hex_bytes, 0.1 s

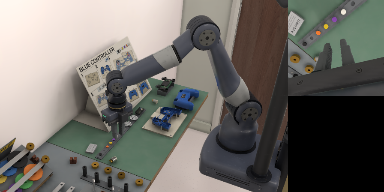R -70 789 1039, 3 100 2, 73 -3 68, 20. Base. Camera 858, 2 51 86, 100 -4 0

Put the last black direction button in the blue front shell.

8076DB80C8168077E9D15800800800
